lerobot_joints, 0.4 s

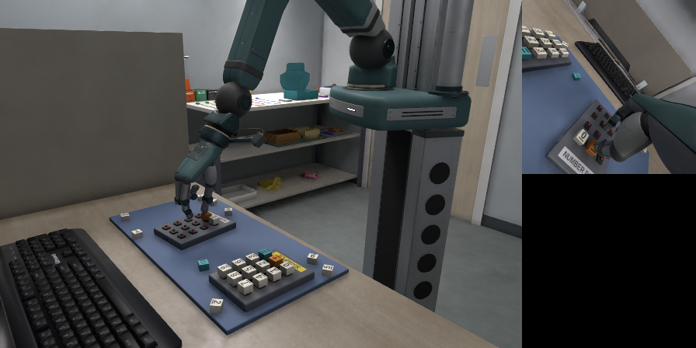R joints -26 47 109 -11 -8, 554 256 55, 1 -9 -100, 84 54 -4, 11, tips 15 28 125, 16 65 126, 6 43 74. Torso joints 638. Camera 586 1008 365, -21 -93 -30, -98 22 0
{"j1.pos": -26.4, "j2.pos": 46.8, "j3.pos": 109.1, "j4.pos": -11.0, "j5.pos": -8.3, "grip.pos": 12, "thumb_x.pos": 14.8, "thumb_y.pos": 27.9, "thumb_z.pos": 124.7, "index_x.pos": 15.6, "index_y.pos": 64.8, "index_z.pos": 125.7, "middle_x.pos": 6.5, "middle_y.pos": 43.3, "middle_z.pos": 74.1, "t1.pos": 637.9}

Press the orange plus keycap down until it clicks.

{"j1.pos": -26.3, "j2.pos": 50.0, "j3.pos": 107.5, "j4.pos": -12.7, "j5.pos": -8.3, "grip.pos": 11, "thumb_x.pos": 15.1, "thumb_y.pos": 28.8, "thumb_z.pos": 124.7, "index_x.pos": 15.4, "index_y.pos": 65.5, "index_z.pos": 125.8, "middle_x.pos": 6.4, "middle_y.pos": 43.4, "middle_z.pos": 73.7, "t1.pos": 637.3}
